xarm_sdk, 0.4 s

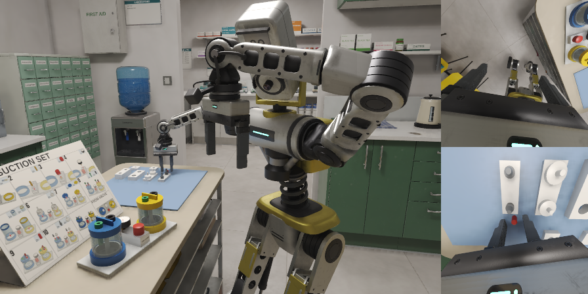R 165 -638 37, -1 1 -100, 87 -50 -1, 34. L 360 182 333, 0 0 -100, 0 -100 0, 110. Base. Camera 715 728 520, -51 -82 -25, -85 53 -1
right.set_servo_cartesian([164.7, -638.4, 37.1, -179.6, -0.1, 60.0])
right.set_gripper_position(266)
left.set_servo_cartesian([360.5, 182.0, 332.6, 180.0, 0.0, 0.0])
left.set_gripper_position(850)
base.move(0.0, 0.0, 0.0)

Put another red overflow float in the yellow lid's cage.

right.set_servo_cartesian([164.7, -638.5, 37.7, -180.0, -0.3, 60.0])
right.set_gripper_position(3)
base.move(0.1, 0.0, 0.0)
